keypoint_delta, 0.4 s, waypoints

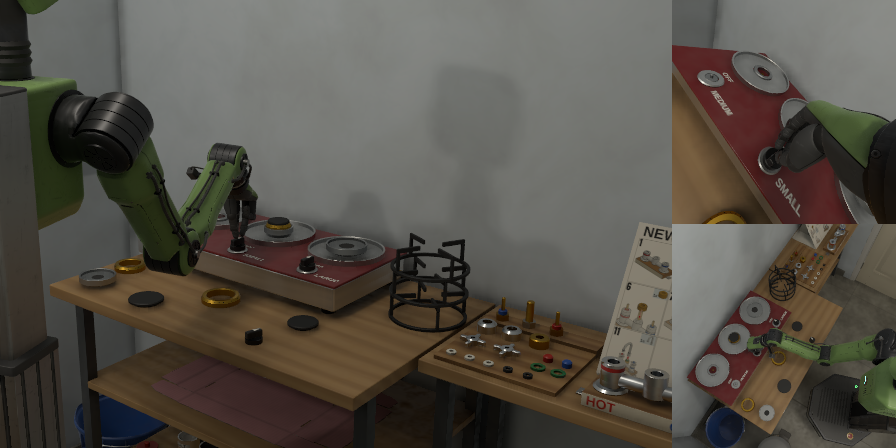R -215 635 1941, 0 100 0, 21 0 98, 1, tips 16 40 123, 24 56 124, 6 57 124, -10 42 59. Base. Camera 1559, 1 30 95, 100 -2 0

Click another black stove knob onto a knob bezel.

R500496500492500464508500536t500480501i500517501m500517501r500499507 B500500500
